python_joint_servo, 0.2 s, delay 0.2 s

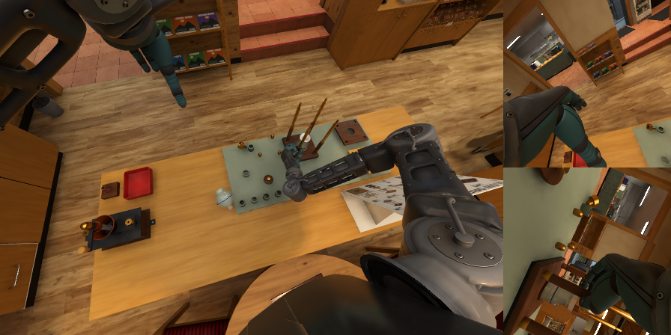R joints 51 60 -111 115 -28 -101 47, 422 -404 126, 28 -94 -22, 96 29 0, 12, tips 15 33 124, 24 60 125, 6 60 125, -10 42 57. L joints 110 14 -77 89 73 -98 72, 532 -38 564, 0 0 -100, -100 0 0, 96, tips 15 12 123, 21 -106 124, 4 -106 125, -13 -107 122. Torso joints 497. Head -31 67. Camera 210 -30 797, 33 -20 -92, -52 -86 0
right.servo_j([0.896, 1.048, -1.934, 2.010, -0.492, -1.763, 0.815])
right.gripper.move(0.012)
right.move_thumb(0.015, 0.033, 0.124)
right.move_index(0.024, 0.060, 0.125)
right.move_middle(0.006, 0.060, 0.125)
right.move_ring(-0.010, 0.042, 0.057)
left.servo_j([1.913, 0.248, -1.345, 1.554, 1.272, -1.710, 1.253])
left.gripper.move(0.096)
left.move_thumb(0.015, 0.012, 0.123)
left.move_index(0.021, -0.106, 0.124)
left.move_middle(0.004, -0.106, 0.125)
left.move_ring(-0.013, -0.107, 0.122)
torso.move(0.497)
head.move(-0.541, 1.171)

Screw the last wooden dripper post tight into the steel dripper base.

right.servo_j([0.891, 1.035, -1.918, 2.003, -0.463, -1.788, 0.810])
right.gripper.move(0.000)
right.move_thumb(0.016, 0.040, 0.122)
right.move_index(0.024, 0.057, 0.124)
right.move_middle(0.007, 0.056, 0.124)
right.move_ring(-0.010, 0.043, 0.056)
left.servo_j([1.913, 0.248, -1.344, 1.556, 1.272, -1.710, 1.255])
